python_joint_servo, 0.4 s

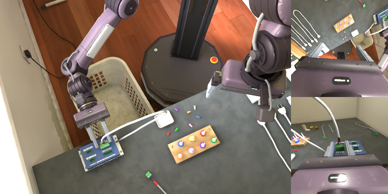R joints 24 7 37 43 -67 -9 154, 655 -247 819, 80 58 -15, 59 -81 0, 35. L joints 129 13 -124 82 -73 40 153, 541 88 1109, 0 0 -100, 0 -100 0, 110. Torso joints 749. Camera 791 -72 1652, -36 -8 -93, -20 98 0
right.servo_j([0.422, 0.120, 0.649, 0.749, -1.166, -0.157, 2.693])
right.gripper.move(0.035)
left.servo_j([2.252, 0.233, -2.162, 1.428, -1.274, 0.706, 2.672])
left.gripper.move(0.110)
torso.move(0.749)

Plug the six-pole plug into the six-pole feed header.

right.servo_j([0.487, 0.189, 0.649, 0.518, -1.243, 0.014, 2.570])
left.servo_j([2.252, 0.234, -2.162, 1.429, -1.274, 0.706, 2.673])
